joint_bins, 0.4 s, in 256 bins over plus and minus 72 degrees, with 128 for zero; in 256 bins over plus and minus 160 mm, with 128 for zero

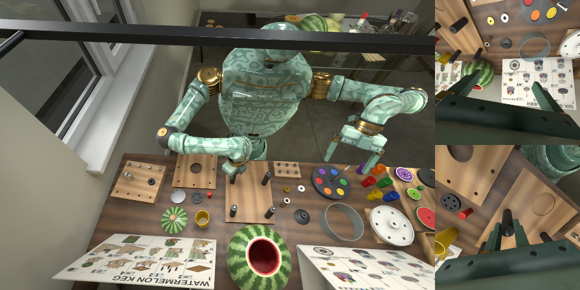R joints 86 33 -73 117 -146 130 167, 435 -114 110, 0 0 -100, -73 68 0, 25. L joints 123 66 -80 126 127 -104 74, 473 248 309, 48 -16 -86, 34 94 1, 110. Torso joints 248. Base. Camera 810 -176 877, -56 -2 -83, -5 100 1

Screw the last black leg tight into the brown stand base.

128 128 128 128 128 128 128 92 128 128 128 128 128 128 128 255 128 128 128 128
